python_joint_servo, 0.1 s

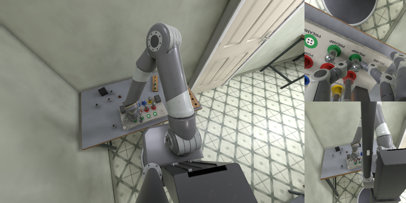R joints -5 46 39 137 -93 27 -11, 319 254 888, 1 7 -100, -54 84 5, 16, tips 0 -19 175, 30 95 176, 0 20 178, -30 99 175. Torso joints 876. Camera 4 146 1727, 48 -8 -87, -16 -99 0
arm.servo_j([-0.086, 0.795, 0.677, 2.387, -1.619, 0.476, -0.198])
arm.gripper.move(0.016)
arm.move_thumb(0.000, -0.019, 0.175)
arm.move_index(0.030, 0.095, 0.176)
arm.move_middle(0.000, 0.020, 0.178)
arm.move_ring(-0.030, 0.099, 0.175)
torso.move(0.876)

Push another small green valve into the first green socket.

arm.servo_j([-0.077, 0.781, 0.689, 2.393, -1.594, 0.480, -0.220])
arm.gripper.move(0.019)
arm.move_thumb(0.000, -0.022, 0.175)
arm.move_middle(0.000, 0.022, 0.178)
arm.move_ring(-0.030, 0.100, 0.175)
